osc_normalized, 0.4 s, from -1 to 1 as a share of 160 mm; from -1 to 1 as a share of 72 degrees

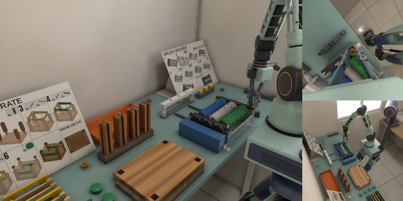R 253 -286 114, 0 -2 -100, -91 42 0, 24. Base. Camera -110 820 654, 61 -66 -45, -73 -68 0

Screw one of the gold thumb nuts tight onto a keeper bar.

[0.002, 0.000, -0.001, -0.004, -0.012, -0.633, 1.00, 0.000, 0.000, 0.000]
